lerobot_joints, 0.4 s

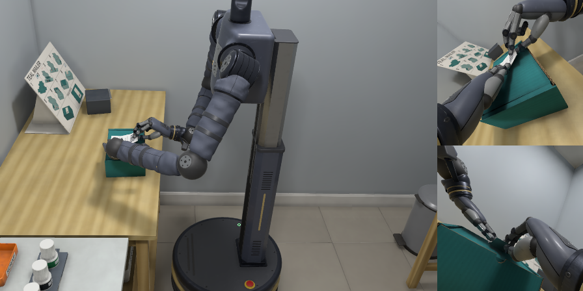R joints 4 22 -72 93 82 72 -66, 420 -30 906, 91 7 -42, 42 1 91, 0, tips 15 39 123, 24 50 125, 6 50 123, -10 43 56, -22 42 51. L joints 27 31 -49 84 85 -50 -63, 479 63 841, 4 -24 -97, -16 96 -24, 31, tips 56 -104 75, 27 -144 96, 4 -156 99, -17 -146 97, -39 -121 88. Torso joints 812. Base. Camera 287 1528 1880, -11 -83 -54, -99 9 7
{"right_j1.pos": 4.0, "right_j2.pos": 22.2, "right_j3.pos": -72.1, "right_j4.pos": 93.1, "right_j5.pos": 81.5, "right_j6.pos": 71.6, "right_j7.pos": -66.3, "right_grip.pos": 0, "right_thumb_x.pos": 15.4, "right_thumb_y.pos": 39.1, "right_thumb_z.pos": 123.4, "right_index_x.pos": 23.9, "right_index_y.pos": 49.8, "right_index_z.pos": 125.0, "right_middle_x.pos": 5.9, "right_middle_y.pos": 50.0, "right_middle_z.pos": 122.7, "right_ring_x.pos": -10.3, "right_ring_y.pos": 42.7, "right_ring_z.pos": 56.0, "right_little_x.pos": -22.1, "right_little_y.pos": 41.9, "right_little_z.pos": 51.2, "left_j1.pos": 27.4, "left_j2.pos": 31.1, "left_j3.pos": -49.3, "left_j4.pos": 83.7, "left_j5.pos": 85.1, "left_j6.pos": -50.3, "left_j7.pos": -63.2, "left_grip.pos": 32, "left_thumb_x.pos": 55.8, "left_thumb_y.pos": -103.8, "left_thumb_z.pos": 74.7, "left_index_x.pos": 26.9, "left_index_y.pos": -144.2, "left_index_z.pos": 95.9, "left_middle_x.pos": 4.2, "left_middle_y.pos": -155.5, "left_middle_z.pos": 99.4, "left_ring_x.pos": -17.4, "left_ring_y.pos": -145.9, "left_ring_z.pos": 96.7, "left_little_x.pos": -39.2, "left_little_y.pos": -120.6, "left_little_z.pos": 88.3, "t1.pos": 811.8, "forward.pos": 0.0, "left.pos": 0.0, "turn_left.pos": 0.0}

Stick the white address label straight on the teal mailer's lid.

{"right_j1.pos": 4.6, "right_j2.pos": 22.6, "right_j3.pos": -72.7, "right_j4.pos": 93.9, "right_j5.pos": 82.5, "right_j6.pos": 71.9, "right_j7.pos": -67.0, "right_grip.pos": 0, "right_thumb_x.pos": 15.4, "right_thumb_y.pos": 36.9, "right_thumb_z.pos": 123.4, "right_index_x.pos": 24.4, "right_index_y.pos": 52.2, "right_index_z.pos": 124.9, "right_middle_x.pos": 6.4, "right_middle_y.pos": 52.3, "right_middle_z.pos": 122.8, "right_ring_x.pos": -10.3, "right_ring_y.pos": 42.6, "right_ring_z.pos": 55.6, "right_little_x.pos": -21.8, "right_little_y.pos": 41.9, "right_little_z.pos": 51.3, "left_j1.pos": 27.8, "left_j2.pos": 31.0, "left_j3.pos": -49.9, "left_j4.pos": 83.5, "left_j5.pos": 84.0, "left_j6.pos": -50.6, "left_j7.pos": -62.2, "left_grip.pos": 29, "left_thumb_x.pos": 55.9, "left_thumb_y.pos": -103.5, "left_thumb_z.pos": 74.8, "left_index_x.pos": 26.9, "left_index_y.pos": -142.4, "left_index_z.pos": 97.7, "left_middle_x.pos": 5.2, "left_middle_y.pos": -149.4, "left_middle_z.pos": 105.6, "left_ring_x.pos": -17.5, "left_ring_y.pos": -143.7, "left_ring_z.pos": 98.6, "left_little_x.pos": -40.3, "left_little_y.pos": -122.5, "left_little_z.pos": 85.5, "t1.pos": 811.8, "forward.pos": 0.0, "left.pos": 0.0, "turn_left.pos": 0.0}
